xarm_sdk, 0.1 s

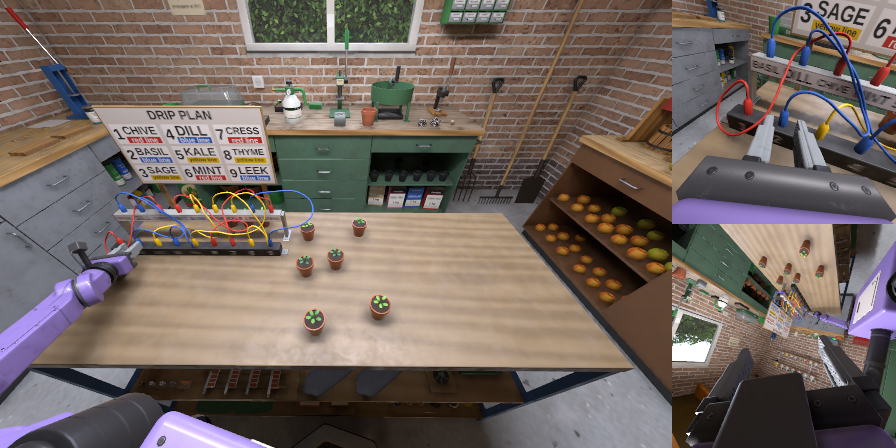R 310 -366 560, 37 78 -51, -89 14 -44, 94. L 427 788 66, 85 46 -27, 47 -88 0, 30. Base. Head 15 42. Camera 131 22 608, 72 19 -67, 26 -97 0
right.set_servo_cartesian([310.4, -366.4, 560.5, -139.3, 48.1, -66.4])
right.set_gripper_position(850)
left.set_servo_cartesian([427.2, 787.7, 66.2, -179.5, -74.5, 27.8])
left.set_gripper_position(268)
base.move(0.0, 0.0, 0.0)
head.move(15.1, 42.1)

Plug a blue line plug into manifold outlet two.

right.set_servo_cartesian([310.0, -366.8, 560.4, -139.2, 48.1, -66.4])
left.set_servo_cartesian([396.9, 768.4, 94.3, -178.8, -73.5, 24.2])
